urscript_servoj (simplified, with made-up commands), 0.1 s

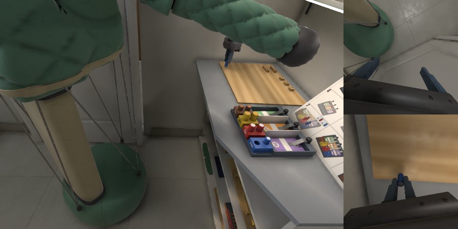R joints 61 53 -76 100 71 -84 79, 760 -321 841, 0 0 -100, -54 -84 0, 17. L joints -67 -12 23 138 17 -73 -25, 14 352 656, 0 0 -100, 0 100 0, 110. Torso joints 736. Base. Camera -295 -707 1306, 61 44 -65, 63 -77 7
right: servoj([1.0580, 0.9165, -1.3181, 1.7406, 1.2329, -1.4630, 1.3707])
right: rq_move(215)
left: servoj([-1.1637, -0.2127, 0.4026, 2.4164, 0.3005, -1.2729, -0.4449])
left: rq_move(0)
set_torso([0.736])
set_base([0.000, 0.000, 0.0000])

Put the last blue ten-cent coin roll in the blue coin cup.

right: servoj([1.0510, 0.9786, -1.3037, 1.8106, 1.2475, -1.4725, 1.3767])
right: rq_move(254)
left: servoj([-1.1647, -0.2133, 0.4024, 2.4165, 0.3003, -1.2715, -0.4452])
set_base([0.000, 0.000, -0.0005])
